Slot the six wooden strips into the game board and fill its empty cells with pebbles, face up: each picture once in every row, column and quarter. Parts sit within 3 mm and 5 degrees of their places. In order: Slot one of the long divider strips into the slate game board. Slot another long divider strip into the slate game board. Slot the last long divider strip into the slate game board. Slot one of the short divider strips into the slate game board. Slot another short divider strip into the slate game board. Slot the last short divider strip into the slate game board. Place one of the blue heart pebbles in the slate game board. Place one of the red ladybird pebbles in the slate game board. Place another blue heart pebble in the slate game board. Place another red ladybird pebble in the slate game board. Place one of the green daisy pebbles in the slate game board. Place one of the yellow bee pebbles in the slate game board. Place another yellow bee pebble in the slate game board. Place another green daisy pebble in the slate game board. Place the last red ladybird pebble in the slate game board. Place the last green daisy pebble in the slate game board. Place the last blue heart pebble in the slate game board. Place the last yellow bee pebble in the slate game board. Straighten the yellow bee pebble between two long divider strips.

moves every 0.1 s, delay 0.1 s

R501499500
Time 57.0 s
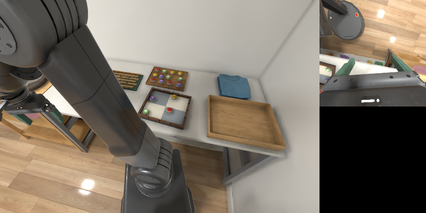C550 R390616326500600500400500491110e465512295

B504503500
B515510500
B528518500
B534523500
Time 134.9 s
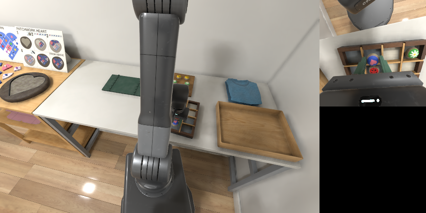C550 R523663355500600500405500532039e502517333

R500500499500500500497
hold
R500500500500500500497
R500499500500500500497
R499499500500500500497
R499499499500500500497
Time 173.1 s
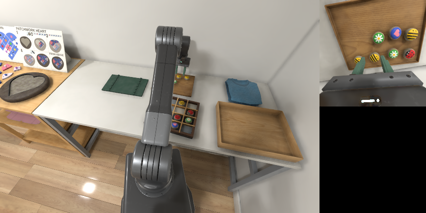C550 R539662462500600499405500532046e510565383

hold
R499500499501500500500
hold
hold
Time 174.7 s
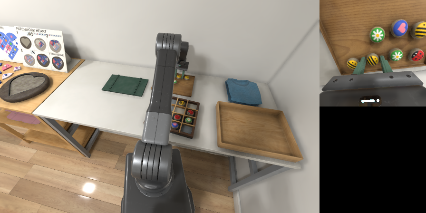C550 R538671464500600500405500532043e510571386

hold
R500499499500500500497
hold
R499499499500500500497
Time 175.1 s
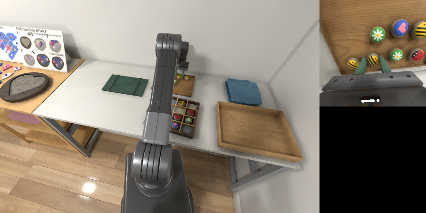C550 R538671464500600500405500532038e510571386

hold
R499499499501500500497
R499499499501500500497
R499499499500500500497
R500499499500500500497
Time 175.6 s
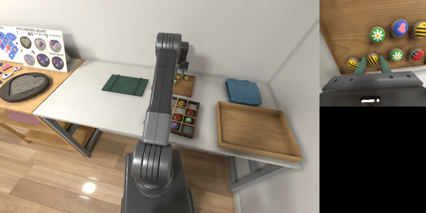C550 R538671464500600500405500532038e510571386

R500499499500500500497
R500499499500500500497
R499499499500500500497
R499494499500500500497
R499484499500500500497
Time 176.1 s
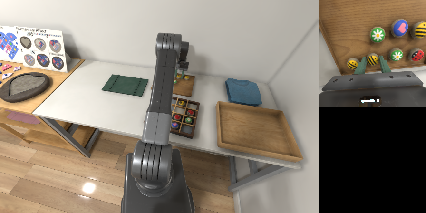C550 R538671464500600500405500532038e510571386

R500475491500500499497
R500469477500500499497
R499472463500500500497
R499481453
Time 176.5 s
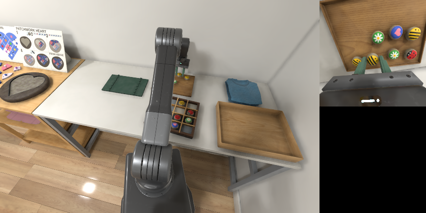C550 R538662460500600500405500532038e510562381

R499491447
R499496446
R499498445
R500499445500500500497
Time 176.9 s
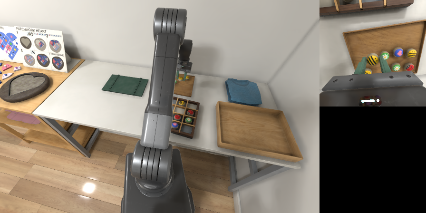C550 R538657436500600500405500532038e509541366

R500499445
R499499446499500500497
R499499446499500500497
R499499446500500500497
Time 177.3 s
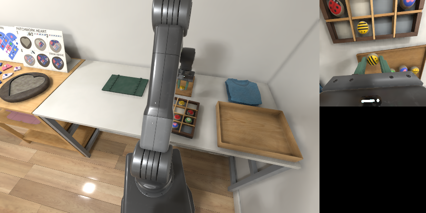C550 R538657416500600501405500532038e509533357

R500499445
R499499446
R499499446499500500497
R500499446
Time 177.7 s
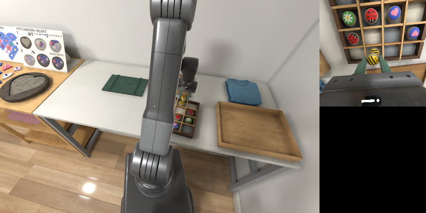C550 R538657390500600501405500532038e510523343

R500499445
R499500445500501500497
R499501446
R500504447
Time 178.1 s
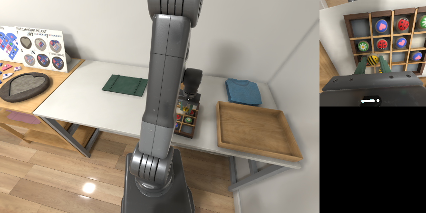C550 R538658367500600501406499533038e510517332

R499508454
R499512466
R500511481499499499497
R500508492
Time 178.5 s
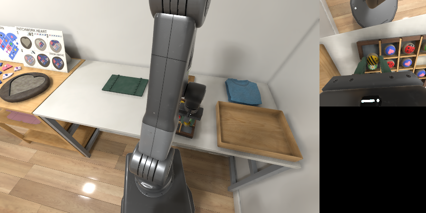C550 R538662350500600501405499533038e512517330

R499504498500500500497
hold
hold
R500499500
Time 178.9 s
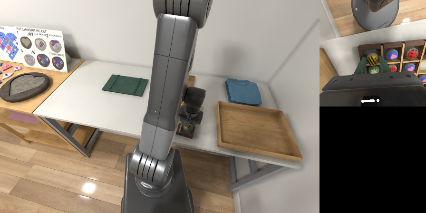C550 R538663349500600500405500532038e513517331

hold
hold
hold
R500500500
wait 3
R499505500
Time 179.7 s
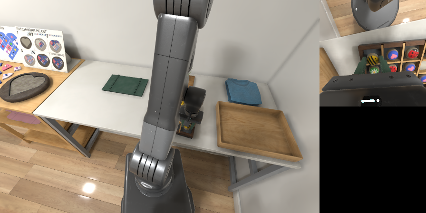C550 R538663349500600500405500532038e513517331

R499510500
R500509500
R500506499500500500510
R499502499500500500504
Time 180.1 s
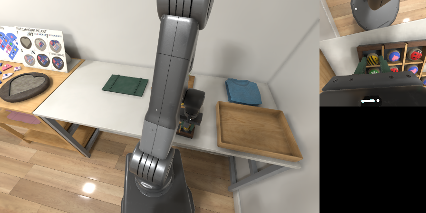C550 R538667350500600500405500532038e515519335

R499500499
hold
hold
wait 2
R500490501
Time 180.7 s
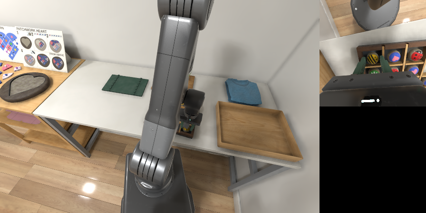C550 R538667349500600500405500532042e515520336

R500480506500500500503
R503478522
R505483540
R507490552
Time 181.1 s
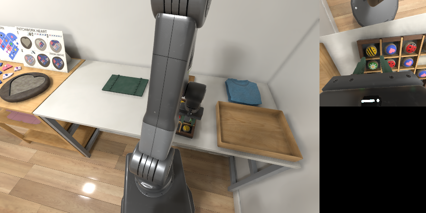C550 R540659359500600500405500532045e511517331

R507495554
R507498555
R507499555
R507500555
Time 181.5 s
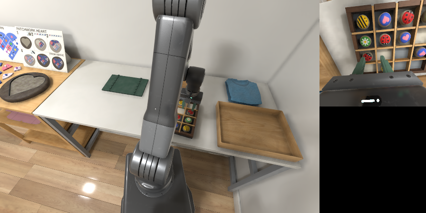C550 R542658379500600500405500532045e512520338

R507500555
R507500554
R507499554
R507499554
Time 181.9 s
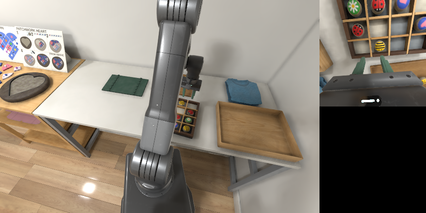C550 R546658406500600499405500532045e514530353

R507499554
R508500554
R508499554
R507499555
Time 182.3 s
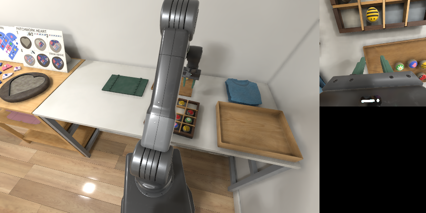C550 R550658429500600499405500532045e516542365

R507500555
R507502554
R506505551
R505510541
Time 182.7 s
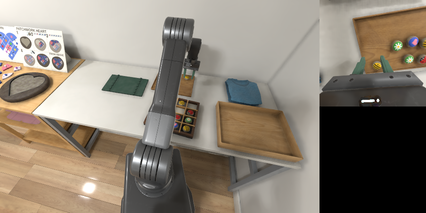C550 R553659453500600499405500532045e517559378

R504513529
R502510514
R500505504
hold
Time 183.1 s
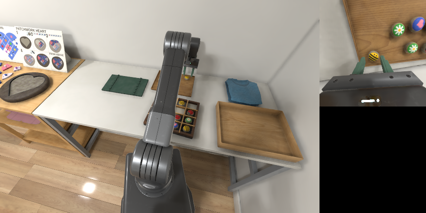C550 R554664461500600499405500532045e518568383

hold
hold
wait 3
R498508500
R498517502
